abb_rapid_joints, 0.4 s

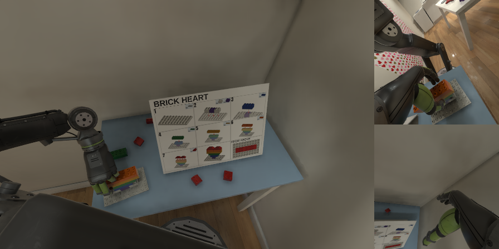R joints 109 17 -59 64 -117 104 -141, 585 -109 550, -1 0 -100, 100 0 -1, 96, tips 15 -12 123, 21 106 124, 4 106 125, -13 107 122, -28 104 102. L joints 15 81 -43 122 103 -85 -113, 202 319 100, -1 -1 -100, 82 57 -1, 46, tips 15 -16 123, 23 -78 125, 7 -77 125, -10 -42 58, -22 -41 53. Torso joints 471. Base. Camera 94 21 651, 58 15 -80, 25 -97 0
T_ROB_R: MoveAbsJ [108.7,16.7,-59.1,64.3,-117.5,104.0,-140.6], vmax, fine, tool0;
T_ROB_R: g_MoveTo 96.0;
T_ROB_R: Set_thumb [14.9,-12.0,123.1];
T_ROB_R: Set_index [21.1,105.6,124.2];
T_ROB_R: Set_middle [3.9,106.2,125.3];
T_ROB_R: Set_ring [-12.5,106.7,121.6];
T_ROB_R: Set_little [-28.1,104.4,102.2];
T_ROB_L: MoveAbsJ [15.4,80.6,-42.6,121.8,103.3,-85.3,-112.6], vmax, fine, tool0;
T_ROB_L: g_MoveTo 46.1;
T_ROB_L: Set_thumb [14.8,-16.1,123.2];
T_ROB_L: Set_index [22.9,-77.5,124.6];
T_ROB_L: Set_middle [7.0,-77.0,124.5];
T_ROB_L: Set_ring [-9.6,-41.7,58.2];
T_ROB_L: Set_little [-21.5,-40.5,52.6];
Set_torso [471.3];
Set_base [0.0,0.0,0.0];

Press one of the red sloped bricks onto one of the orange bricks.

T_ROB_L: MoveAbsJ [20.6,85.5,-36.7,122.4,114.7,-86.9,-106.1], vmax, fine, tool0;
T_ROB_L: g_MoveTo 50.4;
T_ROB_L: Set_thumb [14.8,-13.4,124.4];
T_ROB_L: Set_index [23.8,-79.3,125.5];
T_ROB_L: Set_middle [6.0,-79.0,125.7];
T_ROB_L: Set_ring [-9.6,-40.2,65.6];
T_ROB_L: Set_little [-21.5,-39.5,58.6];
Set_base [0.0,-0.1,0.0];
